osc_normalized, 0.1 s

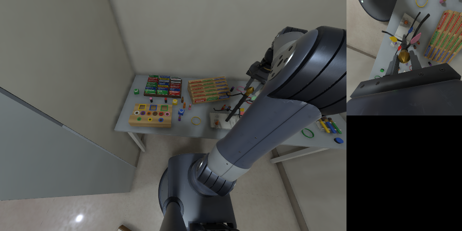R 422 -236 329, 0 -1 -100, 76 65 0, 31. Base. Camera 11 152 742, 54 -1 -84, -1 -100 0

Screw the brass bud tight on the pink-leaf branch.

[0.000, 0.000, -0.003, 0.000, 0.000, -0.222, 0.54, 0.000, 0.000, 0.000]
